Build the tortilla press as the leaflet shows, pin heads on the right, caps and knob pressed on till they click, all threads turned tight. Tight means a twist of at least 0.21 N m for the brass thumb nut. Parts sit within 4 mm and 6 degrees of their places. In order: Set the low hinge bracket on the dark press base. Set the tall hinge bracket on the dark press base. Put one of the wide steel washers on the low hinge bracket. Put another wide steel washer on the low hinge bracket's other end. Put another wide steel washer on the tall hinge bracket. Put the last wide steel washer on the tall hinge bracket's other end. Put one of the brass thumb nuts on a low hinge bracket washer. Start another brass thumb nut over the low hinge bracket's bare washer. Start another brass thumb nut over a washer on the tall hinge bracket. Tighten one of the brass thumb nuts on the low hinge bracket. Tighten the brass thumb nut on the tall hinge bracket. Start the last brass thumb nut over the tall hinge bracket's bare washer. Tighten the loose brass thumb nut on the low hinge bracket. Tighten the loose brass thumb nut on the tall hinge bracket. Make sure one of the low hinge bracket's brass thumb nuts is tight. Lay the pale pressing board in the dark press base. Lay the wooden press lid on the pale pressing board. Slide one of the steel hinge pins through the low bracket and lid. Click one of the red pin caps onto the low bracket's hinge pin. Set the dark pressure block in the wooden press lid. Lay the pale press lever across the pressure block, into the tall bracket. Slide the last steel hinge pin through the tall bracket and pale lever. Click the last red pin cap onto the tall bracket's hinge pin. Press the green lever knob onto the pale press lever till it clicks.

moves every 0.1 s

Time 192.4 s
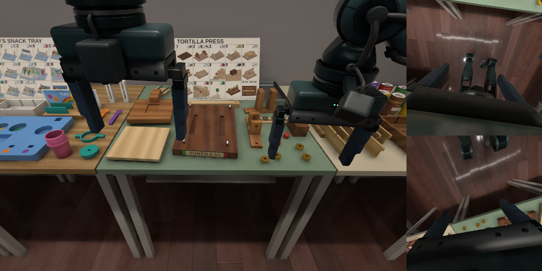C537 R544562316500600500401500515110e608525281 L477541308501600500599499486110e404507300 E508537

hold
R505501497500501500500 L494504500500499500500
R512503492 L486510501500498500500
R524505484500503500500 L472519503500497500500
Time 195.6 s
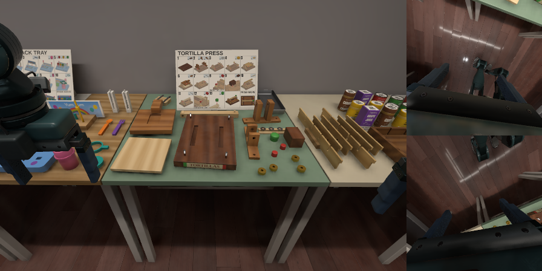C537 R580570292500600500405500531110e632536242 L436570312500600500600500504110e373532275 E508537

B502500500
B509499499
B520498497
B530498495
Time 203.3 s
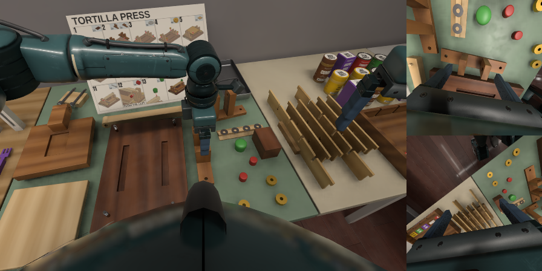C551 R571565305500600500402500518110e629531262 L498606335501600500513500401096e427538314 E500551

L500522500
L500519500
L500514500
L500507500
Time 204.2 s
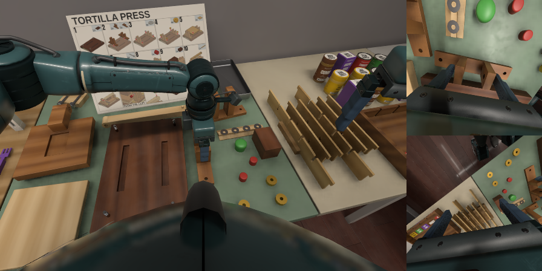C551 R571565305500600500402500518110e629531262 L499615335501600500513500401083e427543314 E500551

L500500500500500500460
L500500500500500500460
L500500500500500500490
L500500500500500500490
L500500500500500500490
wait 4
R493503508500498500486
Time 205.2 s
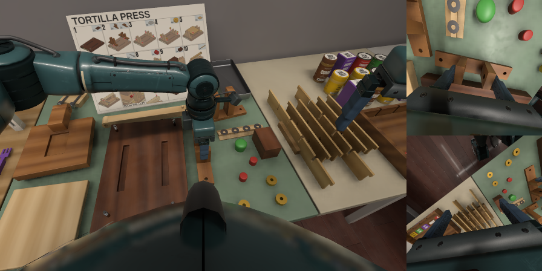C551 R571565305500600500402500518110e629531262 L499615335501600500513500401076e427543314 E500551

R485507518500496500500
R475513531500494500500
R466517542500492500500
R461519547500491500500
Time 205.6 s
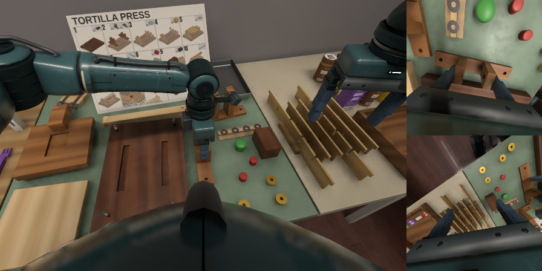C551 R561570318500600500400500509096e622531277 L498615335501600500513500401076e427543314 E500551

R459520548500490500500
R459520549501490500500e462502543
R460520549501491501500
R460519549501491501500
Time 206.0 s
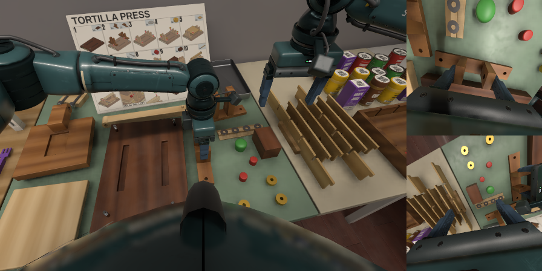C551 R544579339500600499400500495096e605532297 L499614335501600500513500401076e427543314 E500551

R460519548501490500500
R460520549501490500500
R460520548501490500500
R463518544501491501500
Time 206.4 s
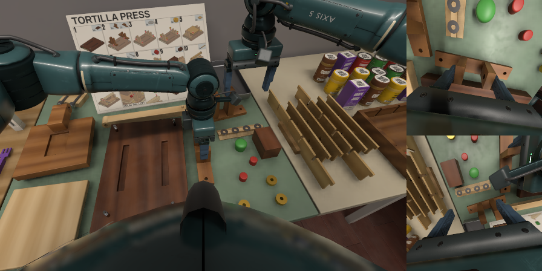C551 R528587358500600499402500481096e581536311 L499614335501600500513500401076e427543314 E500551

R468515539501492501500
R477511528501495500500
R486507517501497500500
R494503509
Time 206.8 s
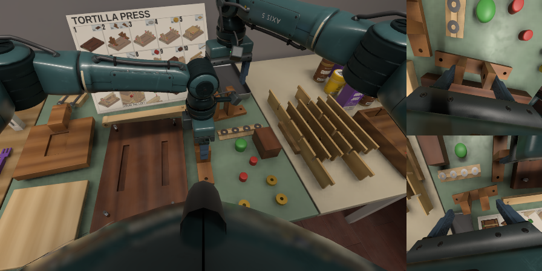C551 R516593373500600499404500471096e562538315 L499614335501600500513500401076e428543314 E500551

hold
hold
hold
hold
hold
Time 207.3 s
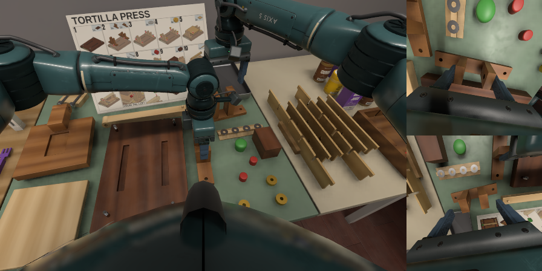C551 R515593374500600500404500471096e561538315 L499614335501600500513500401076e427543314 E500551

hold
R500508501
R500516502
R500521501500500499500
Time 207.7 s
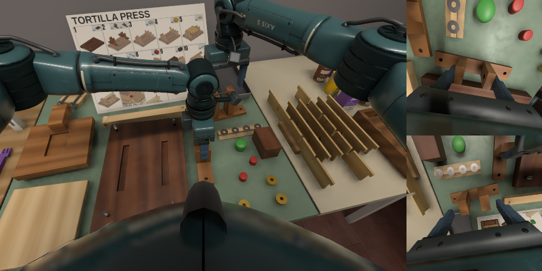C551 R515597375500600500404500471096e560540315 L498614335501600500513500401076e427543314 E500551

R501523501
R500520501
R500515500
R500508500
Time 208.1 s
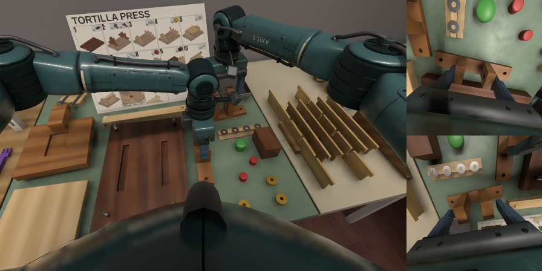C551 R515606375501600500404501471096e559544315 L499614335501600500513500401076e427543314 E500551

hold
hold
R500500500500500500460
R500500500500500500460
R500499500500500500460
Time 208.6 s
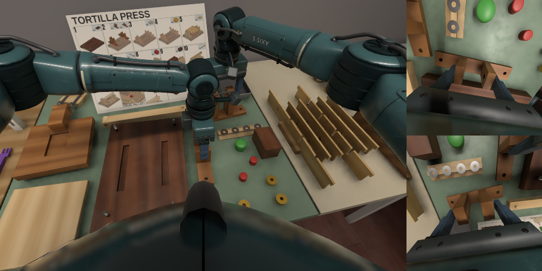C551 R516606375501600500404501471087e559544315 L498614335501600500513500401076e427543314 E500551

R500499500500500500460
R500500500500500500460
R500500500500500500490
R500500500500500500490
R500500500500500500490
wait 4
L500490500
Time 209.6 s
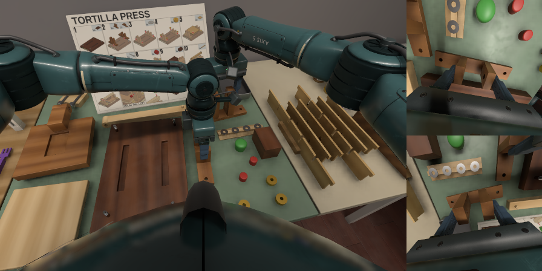C551 R515606375501600500404501471076e559544315 L499614335501600500513500401076e427543314 E500551

L500479500
L500470500500499500500e499481501
L499464501500496500500
L492463505499486500500
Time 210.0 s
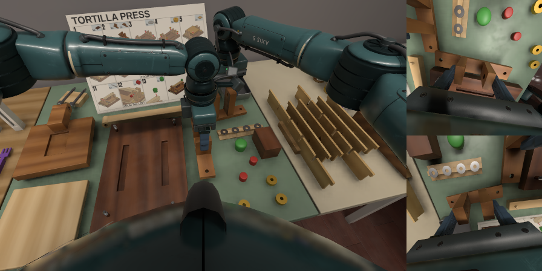C551 R515606375501600500404501471076e559544315 L498602335501600500515500401076e426536314 E500551

L484467510499474501500
L471476517500465501500
L460486523500461500500
L454493527500459500500e471495490
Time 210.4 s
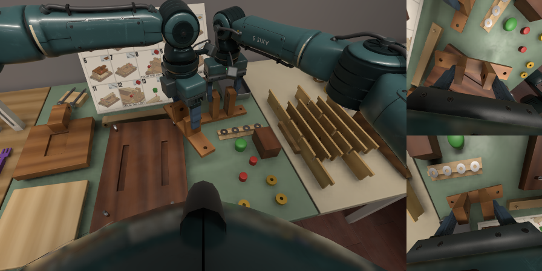C551 R515606375501600500404501471076e559544315 L486591342501600500561499420076e417531312 E500551

R500499500 L452498528500458501500e475494490
R500491500 L453500527500458501500
R499480498 L453501527500459501500
R495468492500501500500 L458506524500463501500
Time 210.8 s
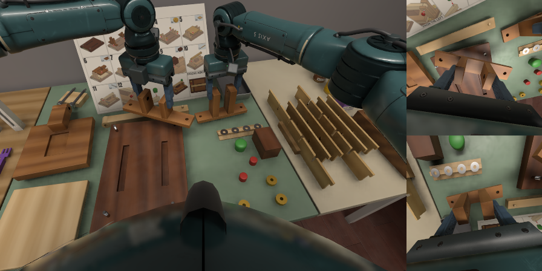C551 R515602375501600500404501471076e560542315 L465591355500600500596500473076e407531307 E500551

R489463483500502500500 L467512519500468501500
R481467471500502500500 L480514512501477500500
R474475460500502500500 L490513505501485500500e497504499
R470484453500503500500 L497508501500492501500
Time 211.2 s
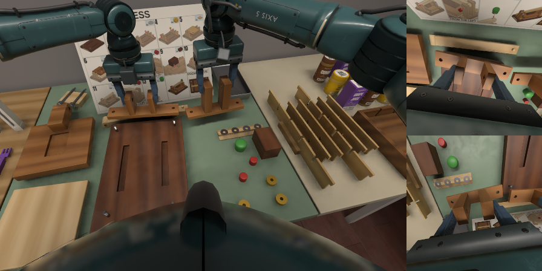C551 R507588363501600501403501474076e564536314 L455597360500600500599500511076e404534306 E500551

R468491450499503500500 L500503500
R467495449499503501500
R466496449499503501500
R465496448499503500500
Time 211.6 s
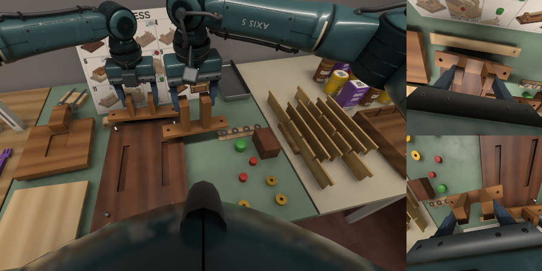C551 R492586340500600500402500479076e562534314 L455598361500600499599500513076e405534306 E500551

R465496448500502500500
R466496448500502500500
R467496449499503500500
R467496450500503500500
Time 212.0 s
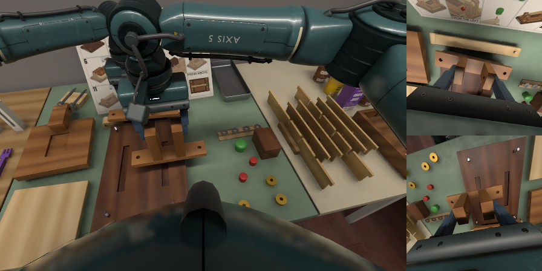C551 R477584318501600500401501483076e551533315 L455598361500600500599500513076e405534306 E500551

R468497451500503501500
R473502458
R480508469499501500500
R488512482500501500500
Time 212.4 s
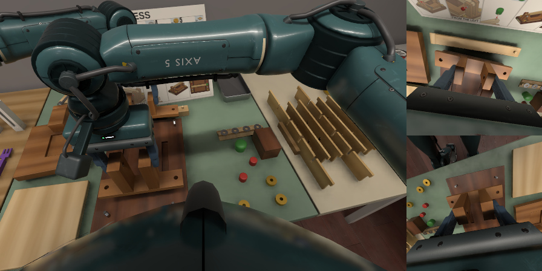C551 R466584301500600500401500486076e538533313 L455598361500600500599500513076e405534306 E500551

R494513492500501500500
R498508497
hold
hold
hold
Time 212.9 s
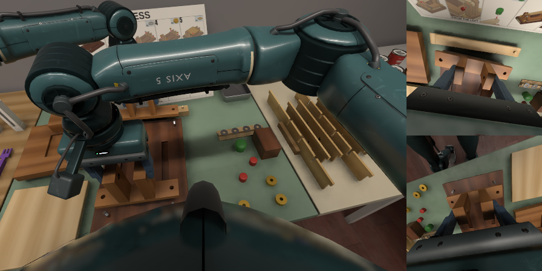C551 R463589297500600500401500487076e536535312 L455598361500600500599500513076e405534306 E500551

hold
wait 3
R501502491 L501501491
R502504482500501500500 L502502483501500500500
R501504483 L502503484
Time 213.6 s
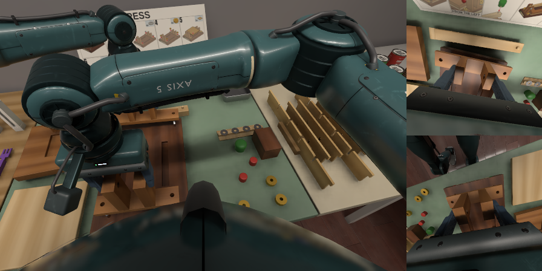C551 R464590293500600500401500488076e536535312 L455599357500600500599500513076e402534305 E500551

R501504490 L501503490
R500504496 L501504496
R500503498 L500504499
R500504499 L500504500
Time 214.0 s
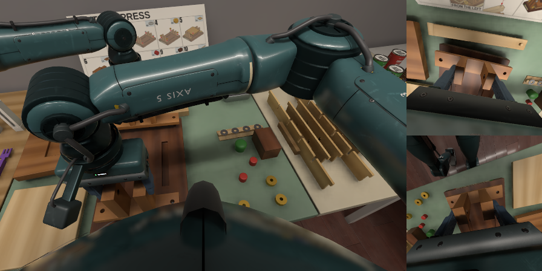C551 R464592290500600500401500488076e535536312 L456601354500600500599500513076e401535304 E500551

R500506500 L500506500
R500508500 L500509500
R500510500 L500510500
R500510500 L500510500
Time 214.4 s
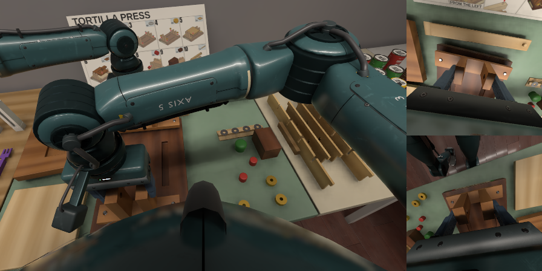C551 R464596291500600500401500488076e535538312 L456605354500600500599500513076e401537304 E500551

R500509500 L500510501e501502501
R500507500 L500507501e502500500
R500504500 L500503500
L500502500
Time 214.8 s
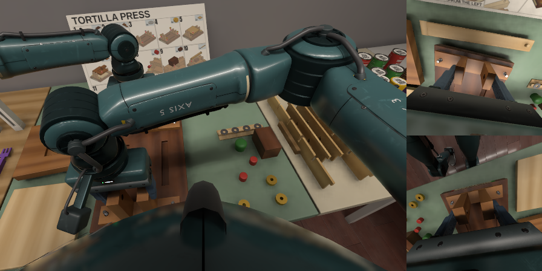C551 R464598291500600500401500488076e535539312 L456606354500600500599499513076e401537305 E500551

hold
hold
R500501500500500500514 L500502501500500501514
hold
hold
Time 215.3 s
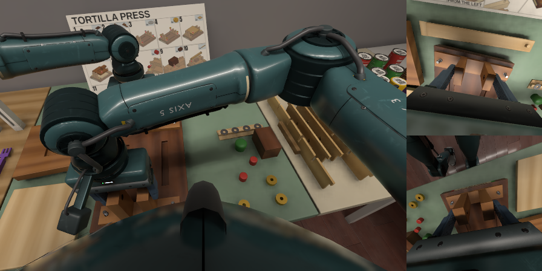C551 R464598290500600500401500488086e535539312 L456607354500600500599500513089e401537305 E500551

L500500499500500500500
hold
hold
hold
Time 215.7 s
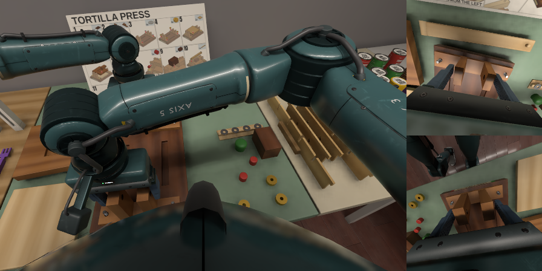C551 R464598290500600500401500488090e535539312 L456607354500600500599500513090e401537304 E500551

R500490500 L500491500
R501479500 L501481500500499500500
R506474501 L504475500500495499500
R514475501 L510475500500489499500
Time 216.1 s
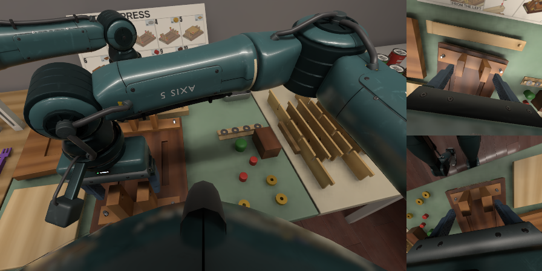C551 R466589291500600500401500488090e536535312 L457599354501600501598499519090e401534304 E500551

R531483503 L525481501500481498500
R548493505 L541491501500475497500e523494512
R559499507 L552499501500470496500e531496515
R563503507 L559503501500467496460
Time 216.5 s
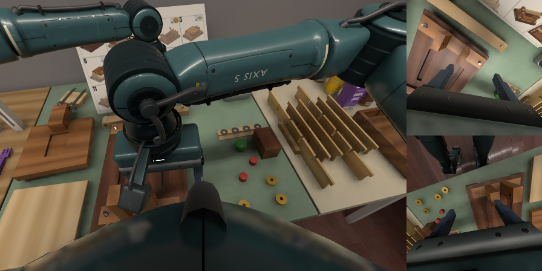C551 R487586293500600500401500488090e555533315 L476595354506600501583495556090e410532309 E500551

R564505507 L561505501499465495460
R565505507 L562506501498464495460
R566505506e572502478 L562507501498464495460e547506510
R566505506e571501469 L561507501498465494467e547505507
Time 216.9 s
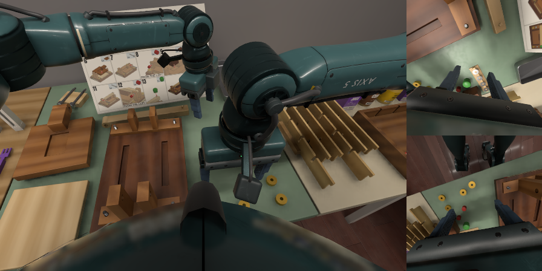C551 R516588295499600500401499488090e586535308 L504598355512599502541493591057e431535315 E500551

R566504506 L557513500497466494500e545510504
R566505507 L552520500496467495500e544516500
R565505507 L540527501496470495500e535517498
R564504506 L526532501497475496500
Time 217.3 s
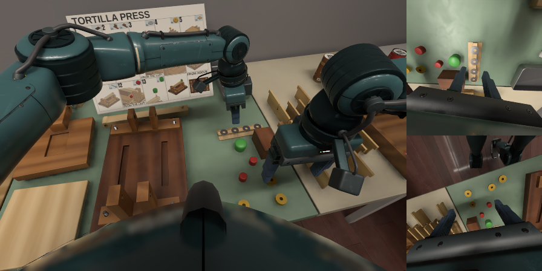C551 R545590298499600500401499488090e615537286 L524608355518598503494498600037e449541315 E500551

R560504506 L512527501498482497500
R553504505 L504518500499489498500
R538503504 L500509501500495499500
R523502503
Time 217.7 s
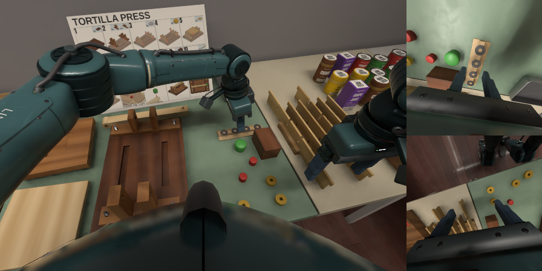C551 R565592299499600500401499488090e629538263 L527615355520598504480500598037e453546314 E500551

R511501502
hold
hold
hold
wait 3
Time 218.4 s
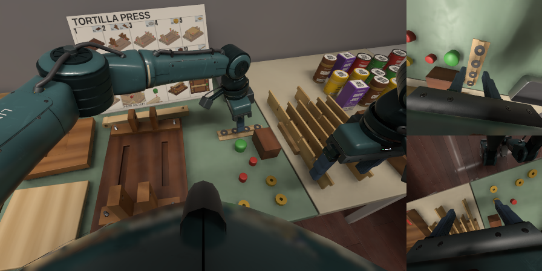C551 R566592300500600500401500488090e630538260 L526615355520598504480500598037e453546314 E500551

L499508501
L499517501
L500519500
L500516500
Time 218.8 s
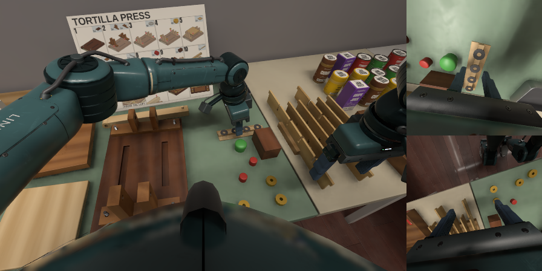C551 R566592300500600500401500488090e630538260 L526621355520598504480500598037e454550313 E500551

L500509500
hold
hold
L500500500500499500463
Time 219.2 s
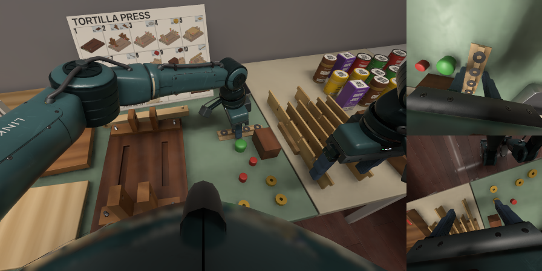C551 R566592300500600500401500488090e630538260 L526623355520598504480500598037e454551313 E500551

hold
hold
hold
hold
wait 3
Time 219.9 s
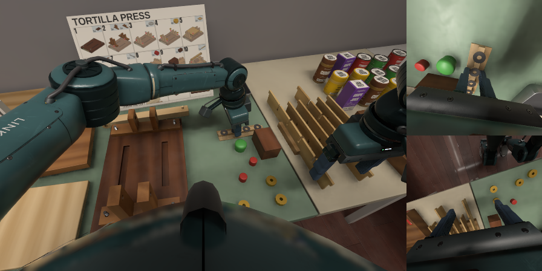C551 R566592300500600500401500488090e630538260 L526623355520598504479500598023e454551313 E500551

R496502508500506501460 L499490500
R492505518500513502460 L497477500
R486509533499522503460 L489464500500499500500e481476505
R481513545498530504460e483505538 L478457500500498500500e472472506
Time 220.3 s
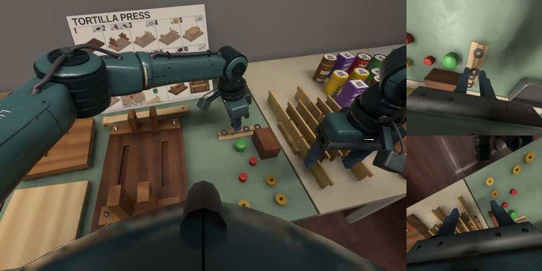C551 R563594308497600499400497507068e627539268 L524613355520598505478499598023e450545315 E500551

R478515551497534504465e480504540 L462460498499497500500e456473504
R477514553497536505500 L450467497499497500500
R477515554496537505500 L441478496500497500500
R478515554496537504500 L437487496500497500500
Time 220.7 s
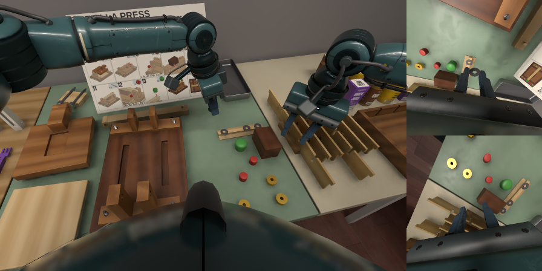C551 R554600331490599497419494558033e617542285 L503598354520598506474499597023e427535314 E500551

R478515554495537504500 L435493496499497500500e444494484
R478516552495536504500 L434496496499497500500e446494479
R481519544495532504500 L434498496499497501500e450496476
R486521533495526503500 L434498495499497501500e452499472
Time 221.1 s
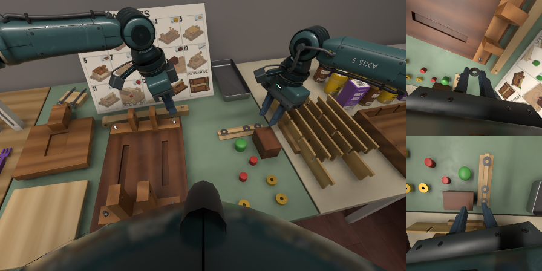C551 R545608353482598495460497592033e602547299 L475596352520598507469500595023e403533305 E500551

R492518520497518502500 L435498495499497500500e456501470
R496515509499512501500 L435500496500497500500e460501468
R499508503 L437504496500497500500
R500503500 L442511496
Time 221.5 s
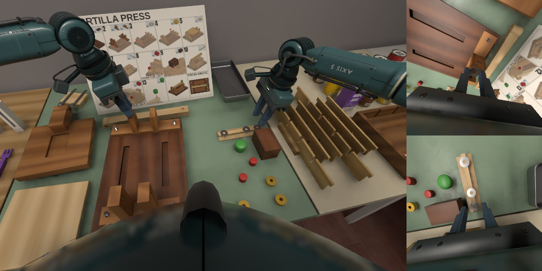C551 R543615359480598496479500598033e597550302 L446597351520598508465500594023e385535291 E500551

R500500500500500500500 L455522496499498501500
R500500500 L469529498499497501500
L483526499
L494519500
